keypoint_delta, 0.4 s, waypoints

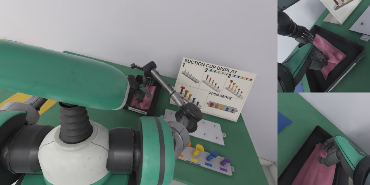R 114 596 740, -4 99 -10, 29 11 95, 34, tips 15 22 124, 21 71 125, 4 71 125, -12 72 121, -28 74 109. L 73 590 582, 0 100 1, -57 0 -82, 0, tips 14 -37 125, 22 -50 126, 4 -49 126, -12 -47 122, -28 -49 110. Base. Camera 619, 8 67 74, 99 -11 0

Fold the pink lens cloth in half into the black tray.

R500504501498499493501501501t500500500i500503501r500500500l500500500 L488499503498501496503501504t502485495i499508497m500506497r500499500l500500500 B500500500
